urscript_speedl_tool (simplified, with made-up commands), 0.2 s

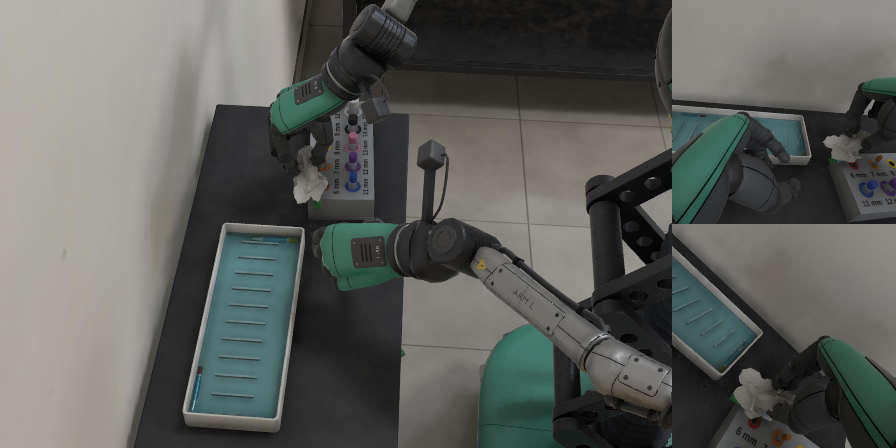R -47 880 878, 0 100 0, -100 0 -8, 8, tips 12 29 125, 24 53 126, 8 52 128, -10 43 56, -22 41 51. L 8 872 749, -11 71 70, 99 0 17, 10, tips 15 -29 124, 15 -65 126, 6 -44 74, -10 -40 66, -22 -39 60. Base. Camera 960, 0 75 66, 100 0 0

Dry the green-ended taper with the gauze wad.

right: speedl(in_tool([0.003, 0.003, 0.016, 0.00, 0.00, 0.00]), a=5)
right: rq_move(255)
right: set_thumb([0.000, 0.000, 0.000])
right: set_index([0.000, 0.000, 0.000])
right: set_middle([0.000, 0.000, 0.000])
right: set_ring([0.000, 0.000, 0.000])
right: set_little([0.000, 0.000, 0.000])
left: speedl(in_tool([0.000, 0.000, 0.000, 0.00, 0.00, 0.00]), a=5)
left: rq_move(227)
left: set_thumb([0.000, 0.000, 0.000])
left: set_index([0.000, 0.000, 0.000])
left: set_middle([0.000, 0.000, 0.000])
left: set_ring([0.000, 0.000, 0.000])
left: set_little([0.000, 0.000, 0.000])
set_base([0.000, 0.000, 0.00])
